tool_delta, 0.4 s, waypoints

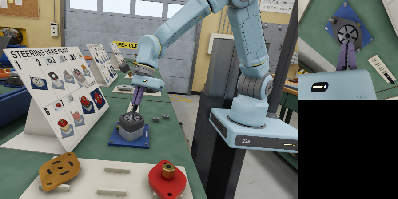R -27 194 640, -20 92 -34, -86 1 51, 3. Camera 312, 3 28 96, 100 -9 0

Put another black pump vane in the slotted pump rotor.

R495500510500500500497
